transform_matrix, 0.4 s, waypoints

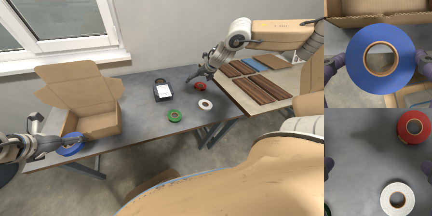R 478 -470 150, 47 -16 -87, -32 -95 0, 113, tips 0 -65 146, 0 64 147. L 384 195 155, 43 -9 -90, -20 -98 0, 81, tips 0 53 146, 0 -45 145. Base. Head -27 50. Camera 96 -36 537, 57 -29 -77, -45 -89 0
right matrix: 0.821 -0.324 0.469 0.478 -0.283 -0.946 -0.158 -0.470 0.495 -0.003 -0.869 0.150; gripper: 0.113; thumb: 0.000 -0.065 0.146; index: 0.000 0.064 0.147
left matrix: 0.878 -0.205 0.432 0.384 -0.186 -0.979 -0.087 0.195 0.441 -0.004 -0.898 0.155; gripper: 0.081; thumb: 0.000 0.053 0.146; index: 0.000 -0.045 0.145
base: 0.000 0.000 0.000
head: -0.469 0.872

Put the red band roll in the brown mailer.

right matrix: 0.762 -0.475 0.441 0.517 -0.413 -0.880 -0.234 -0.565 0.499 -0.004 -0.867 0.130; thumb: 0.000 -0.065 0.147
left matrix: 0.878 -0.205 0.432 0.384 -0.185 -0.979 -0.087 0.195 0.440 -0.004 -0.898 0.155; gripper: 0.066; thumb: 0.000 0.038 0.146; index: 0.000 -0.023 0.143
